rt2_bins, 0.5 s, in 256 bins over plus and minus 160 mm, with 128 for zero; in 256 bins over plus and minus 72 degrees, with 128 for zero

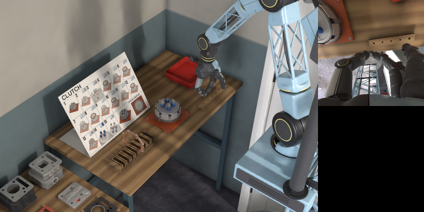R 554 -127 112, 0 0 -100, -16 -99 0, 7, tips 0 -16 176, 30 94 176, 0 14 177, -30 94 176. Base. Camera -359 1367 1486, 48 -60 -65, -78 -63 1

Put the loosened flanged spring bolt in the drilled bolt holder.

0 133 119 94 127 128 64 255 128 128 128 128 128 128 128 128 128 128 128 128 128 128 128
